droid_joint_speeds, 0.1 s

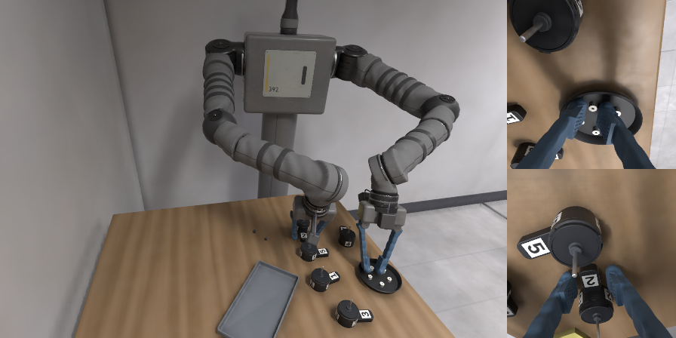R joints 67 4 -75 55 -142 124 12, 530 7 20, -36 3 -93, -9 -100 0, 36. L joints 75 34 -93 86 -139 75 -151, 651 157 21, 35 -6 -93, 17 99 0, 14. Camera 1105 -197 560, -87 8 -49, 6 100 4

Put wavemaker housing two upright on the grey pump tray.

[0.01, -0.02, 0.00, -0.03, 0.00, 0.00, -0.01, 1.00, 0.00, 0.00, 0.00, 0.00, 0.00, 0.00, 0.00, 0.92]
